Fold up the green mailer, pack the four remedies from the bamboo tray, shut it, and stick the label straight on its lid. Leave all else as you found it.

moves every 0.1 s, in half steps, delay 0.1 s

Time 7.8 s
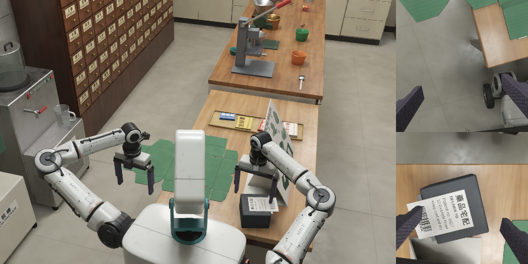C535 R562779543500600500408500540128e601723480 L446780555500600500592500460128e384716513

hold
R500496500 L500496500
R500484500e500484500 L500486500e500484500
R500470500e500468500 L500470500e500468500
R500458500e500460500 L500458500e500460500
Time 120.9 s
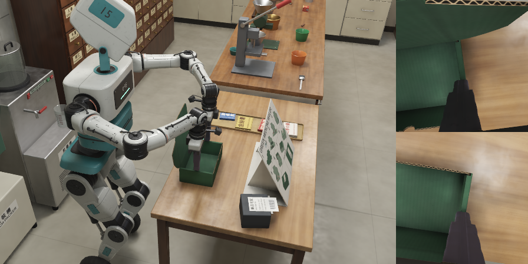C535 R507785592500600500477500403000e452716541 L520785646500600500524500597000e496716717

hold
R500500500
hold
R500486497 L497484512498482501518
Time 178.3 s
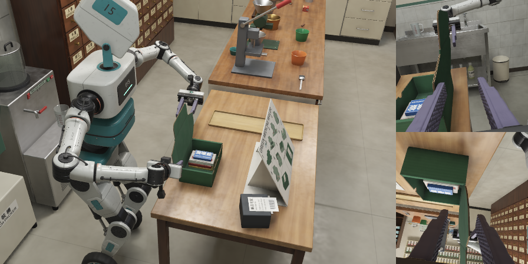C535 R484766579521547586403500524046e396722517 L491766663477517404403500524052e457732779

R498500524499500491494
R496502565496500478500
R502502590495502476476
R512500595496502488500
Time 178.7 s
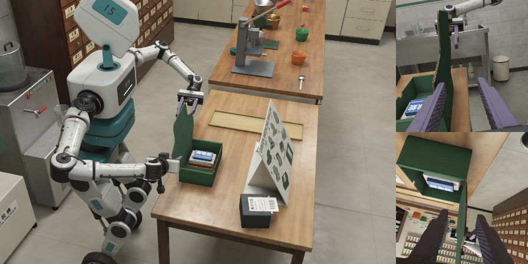C535 R484767591527546584404512524038e394722517 L491766663477517404403500524052e457732779

R521498593499500496476 L500504500499502491500
R523498589e556508506 L501512502495502479500
R517500567500500500500e542500504 L500512503493502478500
R507500530 L498506501498500487500
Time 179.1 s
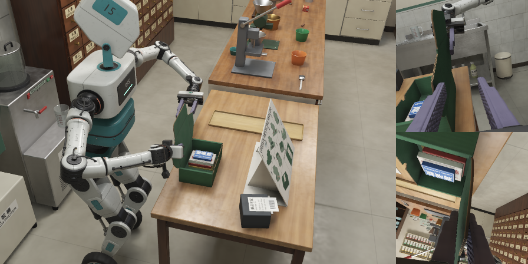C535 R489767610528546584404514524014e404724518 L491768664477517404404512525052e456733779

L500500500
L500500500500500500500
R500500500500500500486
hold
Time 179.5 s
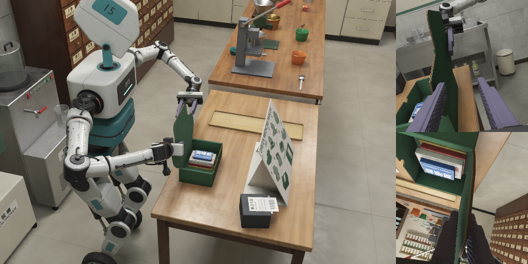C535 R489767611528547584404514524014e405724518 L491768664478517404404514525052e456732779

hold
hold
L514496495
L542492487e521526482
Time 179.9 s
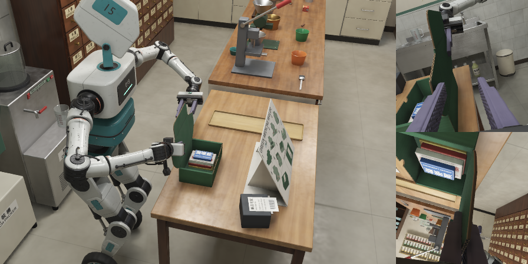C535 R489767611528547584404514524002e405724518 L492767663478517404404514525052e457733779

L556492474e530544470
L549492459e533548464
R494500502 L531492445e529548462
L509496434e523548461
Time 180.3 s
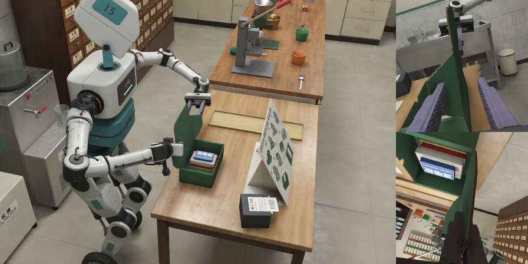C535 R489767610530546583405514526002e404724518 L502766655477518404404513525052e464743771

L495500432e521534467
L490502435e522522469
L483504446500500500460e516514478
L469504461500500500460
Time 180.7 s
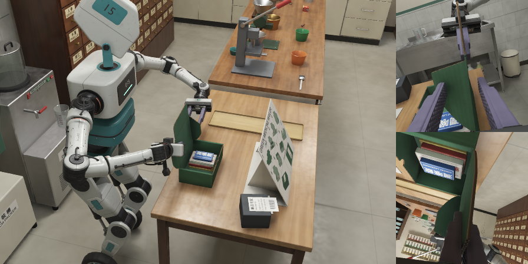C535 R489767610529547584404514525002e404724518 L500766641478517404404513525052e468749765

L468504476500500500460
L483502490
L494500499500500500460
L498500501500500500473
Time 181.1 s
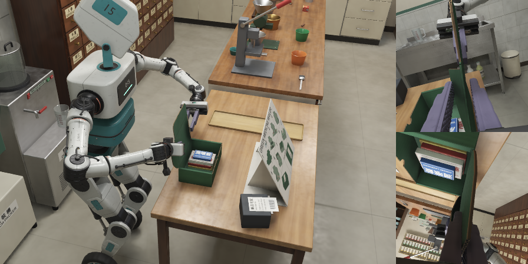C535 R488767611527547584404514523002e405724518 L496766638478517404404513524012e468749765

hold
R502500499500502500500
hold
hold
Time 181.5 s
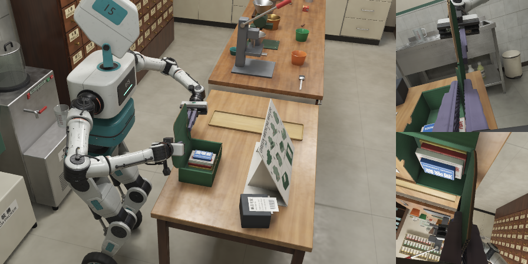C535 R489767611528547584404514524002e405724518 L496766638479517404404513523008e468749765

hold
R502500499500500500522
hold
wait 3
L500500500500502500500
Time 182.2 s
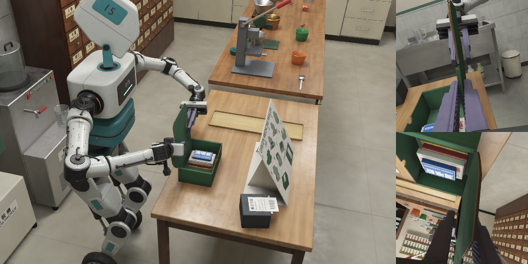C535 R489767611528547584404514524024e405724518 L496766638479517404404514524008e467749765

R493500478
R484500437
R474500407
R473500396
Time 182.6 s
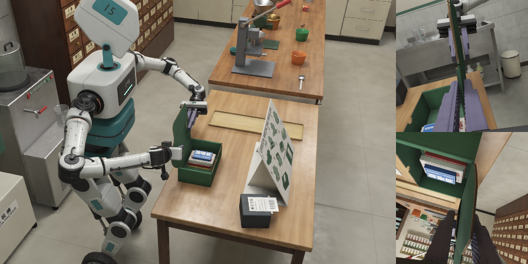C535 R486767598528547584404514524024e397723517 L496766638478517404404514524008e468749765

R491498413503500508500
R523496446507500522500
R557498476506498525500e578508505 L508500497503500510500
R583500491502500516500 L522500493507502527500
